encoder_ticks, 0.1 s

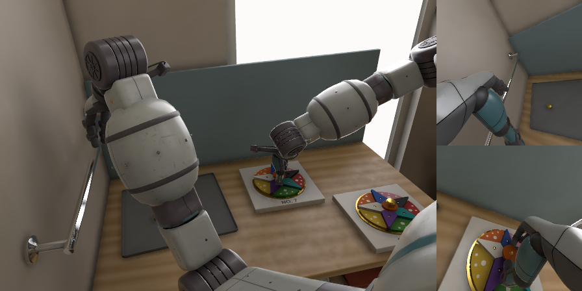R joints 90 65 -112 112 38 -83 122, 590 -436 49, 1 -3 -100, 51 -86 3, 22, tips 24 28 133, 25 87 135, 9 55 86. L joints 54 -10 -6 106 -10 -115 3, 723 70 360, 0 0 -100, -100 0 0, 119, tips 21 14 152, 30 -130 154, 6 -130 154. Torso joints 561. Base. Camera 104 377 723, 60 -63 -50, -74 -67 -5
3072,2783,777,3327,2485,1101,3434,22,24,28,133,25,87,135,9,55,86,2663,1930,1978,3253,1931,739,2086,119,21,14,152,30,-130,154,6,-130,154,561,0,0,2048

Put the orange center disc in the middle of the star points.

3064,2780,777,3320,2480,1106,3439,20,24,30,133,25,84,134,9,54,86,2663,1930,1978,3252,1931,739,2086,119,21,13,152,30,-130,154,6,-130,154,561,0,0,2048
